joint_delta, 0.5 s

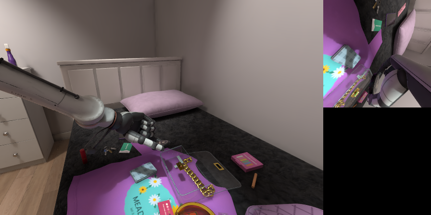R joints -52 24 105 -38 -6 -50, 542 571 134, 86 20 -47, -38 86 -33, 49, tips 21 17 177, 21 111 178, 9 64 89, -14 61 80, -31 60 72. Torso joints 248. Camera 733 102 486, -33 87 -36, 94 34 -2

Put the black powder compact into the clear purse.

R505571355728662229485t501517499i502483498m500500500r500500500l501500500
